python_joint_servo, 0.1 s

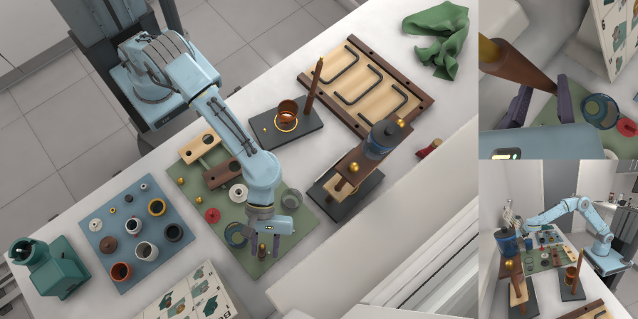R joints 1 41 4 75 -83 48 -100, 778 -91 199, 61 -57 -55, -69 -73 0, 37. Torso joints 460. Base. Camera 853 -145 1055, -31 18 -93, 61 79 -5
arm.servo_j([0.009, 0.712, 0.072, 1.315, -1.457, 0.839, -1.745])
arm.gripper.move(0.037)
torso.move(0.460)
base.move(0.000, 0.000, 0.000)

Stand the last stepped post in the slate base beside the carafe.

arm.servo_j([0.006, 0.721, 0.074, 1.300, -1.453, 0.844, -1.754])
